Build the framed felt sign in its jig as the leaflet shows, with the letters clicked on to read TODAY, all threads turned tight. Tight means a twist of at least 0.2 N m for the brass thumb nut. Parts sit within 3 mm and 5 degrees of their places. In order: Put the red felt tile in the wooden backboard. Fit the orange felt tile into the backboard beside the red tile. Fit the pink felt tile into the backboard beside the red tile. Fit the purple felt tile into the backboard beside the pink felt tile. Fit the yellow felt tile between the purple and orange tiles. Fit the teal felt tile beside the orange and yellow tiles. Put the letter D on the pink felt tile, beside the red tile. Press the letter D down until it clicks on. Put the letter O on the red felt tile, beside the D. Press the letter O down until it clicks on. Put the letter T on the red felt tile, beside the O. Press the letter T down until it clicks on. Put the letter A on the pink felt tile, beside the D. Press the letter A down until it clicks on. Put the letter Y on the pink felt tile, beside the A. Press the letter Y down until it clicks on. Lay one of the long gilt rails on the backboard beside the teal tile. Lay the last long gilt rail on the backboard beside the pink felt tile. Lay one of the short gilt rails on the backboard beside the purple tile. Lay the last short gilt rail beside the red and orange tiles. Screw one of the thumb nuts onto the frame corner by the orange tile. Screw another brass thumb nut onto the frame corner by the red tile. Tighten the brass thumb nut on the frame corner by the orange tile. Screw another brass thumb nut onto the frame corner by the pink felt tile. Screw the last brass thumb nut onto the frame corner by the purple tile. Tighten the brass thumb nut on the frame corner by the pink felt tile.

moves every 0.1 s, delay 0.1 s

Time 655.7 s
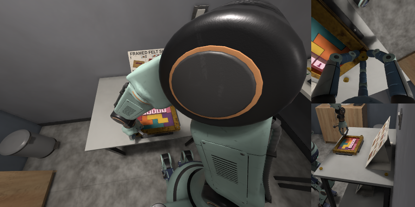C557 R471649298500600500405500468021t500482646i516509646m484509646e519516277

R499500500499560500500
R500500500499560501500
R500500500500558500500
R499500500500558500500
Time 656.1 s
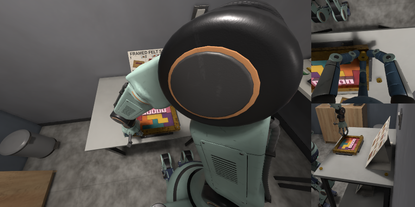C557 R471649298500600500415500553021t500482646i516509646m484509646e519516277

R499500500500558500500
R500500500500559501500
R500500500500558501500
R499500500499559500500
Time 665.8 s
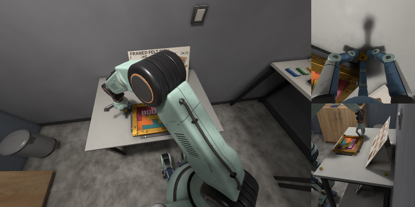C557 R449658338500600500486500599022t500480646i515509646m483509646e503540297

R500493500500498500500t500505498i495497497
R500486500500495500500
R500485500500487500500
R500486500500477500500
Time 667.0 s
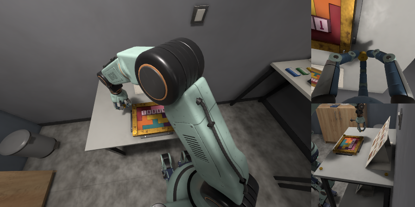C557 R452640339500600500400500506021t500481646i516509646m484510646e509532293

R515490507501447500500
R516495508500446500500
R515499507500447499500
R514501507501447499500
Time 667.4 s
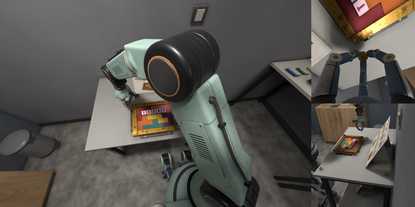C557 R458636342500600500427499432021t500481646i516509646m484510646e513528292

R512502506501446500500
R511502505500447500500
R509504504500450500500
R506505503501455500500
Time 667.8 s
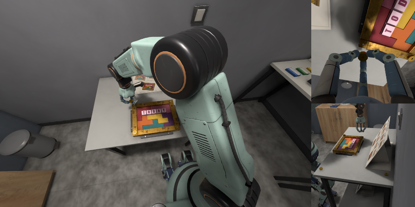C557 R463637345500600500500500400021t500481646i516509646m484510646e516528293

R504505502501466500500
R503505501500480500500
R501506500500491500500
R500506500t500505498i494498497m507495496
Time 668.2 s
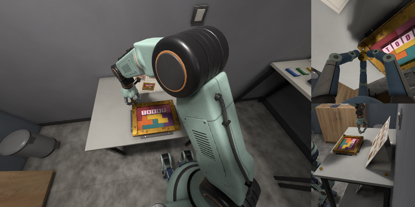C557 R466639346500600500550500413021t500481646i516509646m484510646e516528294

R500504500t500504499i495499498m506496497
R500502501
hold
Ri496498498
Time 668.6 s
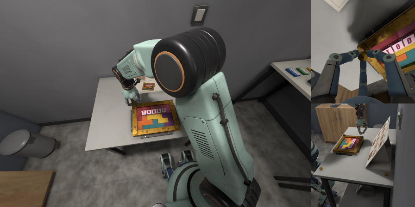C557 R465641346500600500551500414021t500481647i515510646m484509646e516529295

hold
hold
R500504499
R500509498
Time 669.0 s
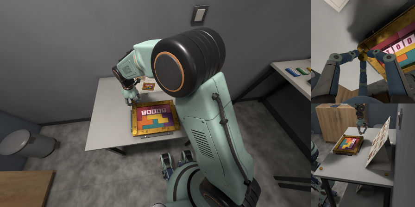C557 R465641346500600500551500414022t500481647i516510646m484509646e516529295

R499512499
R500512499
R500510500
R500507500
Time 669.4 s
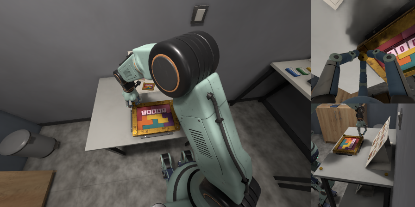C557 R465646345500600500551500414022t500481647i516510646m484509646e515531296

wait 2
R500500500
hold
R500501500t501505498i495497498m508497497
R500503500500505500500t501506497i494497498m509496496
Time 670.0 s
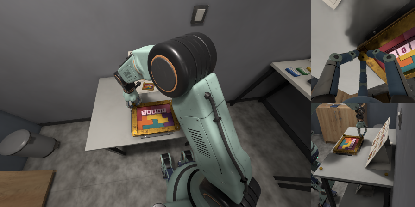C557 R465647346500600500551500414022t500481647i516510646m484509646e514531296

R500506500500514500500
R500505500500532500500
R500502500499549500500t501505498i493497497
R500501500499557500500t501506498i492497497m509493496
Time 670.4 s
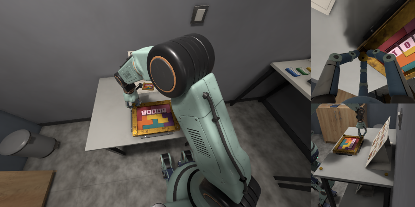C557 R465649346500600500518500402021t500482646i516509646m485511646e514532297

R500502500500558500500t501507497i491496496m510493495
R500502500500558500500t501508497i490496496m511492494
R500501500499558500500t501508497
R501501500499558500500t501508497
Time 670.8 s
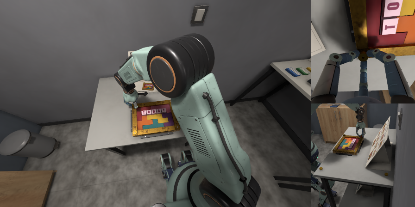C557 R465649346500600500436500423021t500482646i516509646m485510646e514532297

R501501500499558500500t501508496
R500501500499558500500
R500501500500559500500
R500501500500559500500
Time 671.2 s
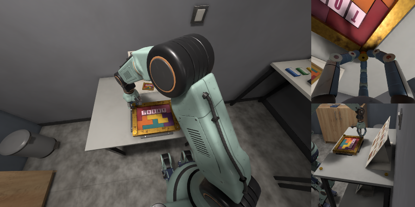C557 R465649346500600500401500489021t500482646i516509646m485510646e514532297

R500501500499558500500
R500501500499557500500t501507497i489496495m510492494
R500501500500558500500
R500501500500558500500
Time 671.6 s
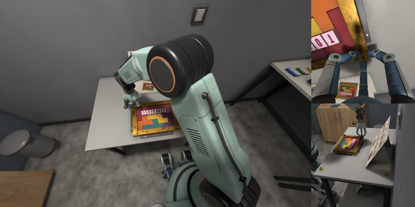C557 R465649346500600500437500578020t500482646i516509646m486510646e514532297

R500501500500558501500
R500501500500558501500
R500501500499559500500
R500501500499558500500
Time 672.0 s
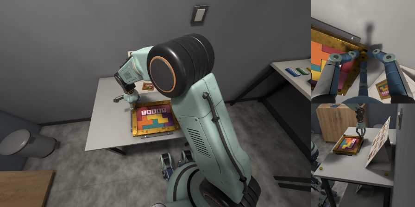C557 R465649346500600500509500600020t500482646i516509646m485510646e514532297

R500501500500559500500
R500501500500558500500
R500501500500558500500
R500501500500558500500
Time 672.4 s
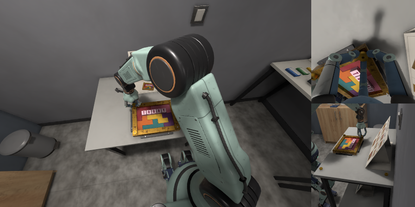C557 R465649346500600500583500556020t500482646i516509646m485510646e514532297

R500500500500558501500
R500500500499558501500
R500501500499553500500
R500501500500533500500
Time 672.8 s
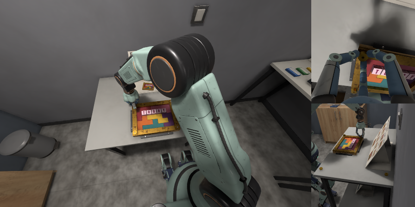C557 R465649346500600500592500461020t500481646i516509646m485510646e514532297

R500500500500511500500
hold
R500501500500500500500t501505498i493499498m507494496
Rt501505498
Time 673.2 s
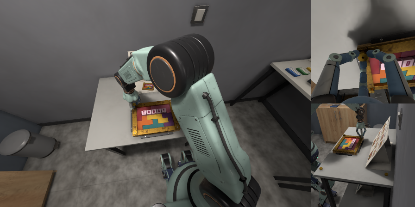C557 R465649345500600500583500445021t500481646i515509646m485510646e514532297

R500500500500499500500t501504499i495499499m506496498
R500500500500494500500t500502499i498499499m502499499
R500500500500489500500t500499500i501500500m499501500
R500500500500487500500t500497500i503501500m498502500
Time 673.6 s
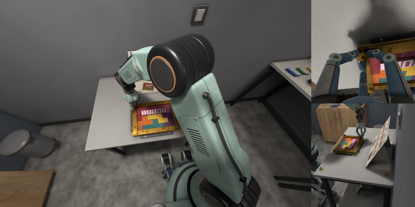C557 R465649345500600500585500448022t500481646i516510646m484510646e514532297

R499499500500485500500
R499498500500474500500
R500498500501462500500m499500500
R500499500501451500500m499500500
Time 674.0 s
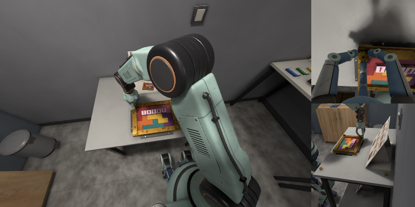C557 R465648345500600500596500473027t500478646i518511646m482511646e514532297

R500500500500445500500t500499500i501501500m498500500
R500500500500443500500
R500500500501442500500i501501500
R500500500501440500500i501500500
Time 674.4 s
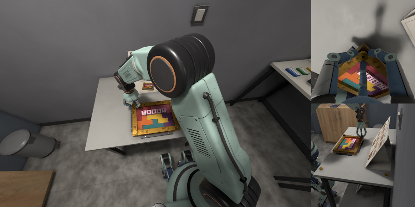C557 R465648345500600500586500550029t500477646i519512646m481511646e514532297

R500500500500440500500
R500500500500442500500
R500500500501442500500
R500500500501441500500
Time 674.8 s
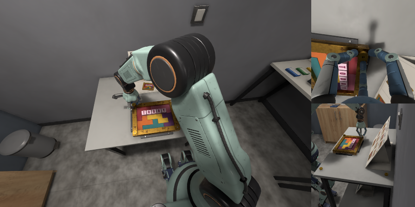C557 R465648345500600500514500599030t500477646i520512646m480511646e514532297

R500500500500442499500
R500500500500442499500
R500500500501441500500
R500500500501440500500
